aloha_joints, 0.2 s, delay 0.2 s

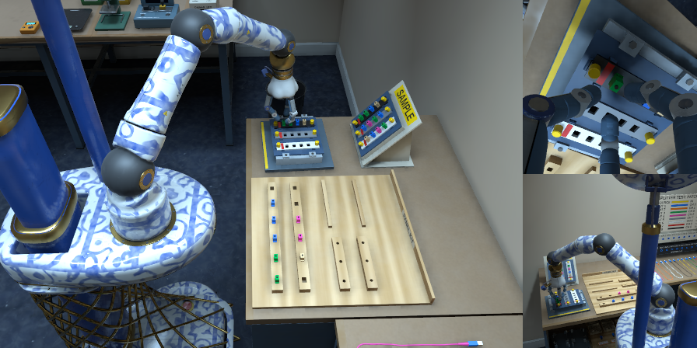R joints -60 46 -15 78 9 57 40, 422 424 90, 4 -2 -100, 100 9 4, 27, tips 0 -18 147, 20 12 147, -20 12 147. Torso joints 535. Base. Camera 349 -694 962, 0 70 -71, 100 -1 -1
[-1.042, 0.802, -0.254, 1.358, 0.162, 0.995, 0.690, 0.19, 0.000, -0.018, 0.147, 0.020, 0.012, 0.147, -0.020, 0.012, 0.147, 0.535, 0.000, 0.000, 0.000]

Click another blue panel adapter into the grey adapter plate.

[-0.983, 0.638, -0.258, 1.659, 0.158, 0.856, 0.601, 0.18, 0.000, -0.021, 0.147, 0.018, 0.011, 0.147, -0.018, 0.011, 0.147, 0.535, 0.000, 0.000, 0.000]
